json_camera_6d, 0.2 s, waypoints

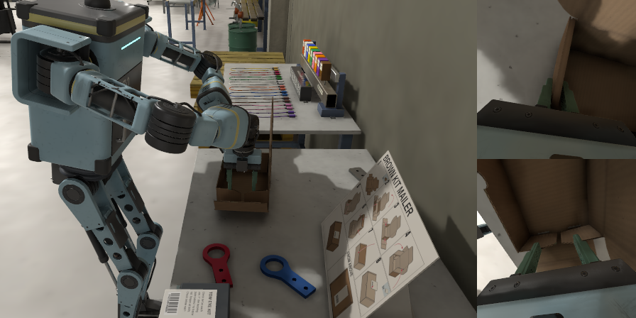R 10 84 1210, -2 88 47, 100 5 -5, 63. L 19 16 1443, 50 79 36, -6 45 -89, 17. Base. Camera 725, 1 -88 -47
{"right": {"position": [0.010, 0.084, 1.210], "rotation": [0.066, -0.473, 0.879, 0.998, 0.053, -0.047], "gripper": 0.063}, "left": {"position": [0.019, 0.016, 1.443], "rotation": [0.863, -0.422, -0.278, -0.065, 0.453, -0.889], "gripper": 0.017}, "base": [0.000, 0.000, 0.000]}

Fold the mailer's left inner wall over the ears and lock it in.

{"right": {"position": [0.010, 0.092, 1.213], "rotation": [0.067, -0.469, 0.881, 0.997, 0.061, -0.044], "gripper": 0.064}, "left": {"position": [0.020, 0.015, 1.452], "rotation": [0.871, -0.415, -0.264, -0.068, 0.429, -0.901], "gripper": 0.000}, "base": [0.000, 0.000, 0.000]}
